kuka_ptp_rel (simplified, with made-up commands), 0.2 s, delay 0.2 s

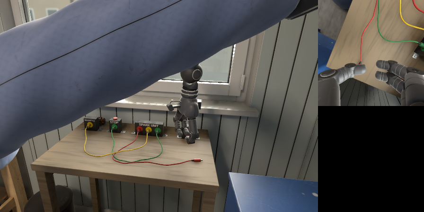R joints 11 117 -23 107 -69 21 96, 494 -773 88, 4 0 -100, 99 13 4, 22, tips 0 -23 159, 15 21 160, -15 22 160. Torso joints 507. Base. Camera -171 -557 467, 93 -15 -34, -15 -99 2

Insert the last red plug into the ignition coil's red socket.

PTP_REL {A1 1.38, A2 -0.63, A3 -2.74, A4 0.10, A5 0.59, A6 -1.04, A7 2.88}
GRIP(22.2)
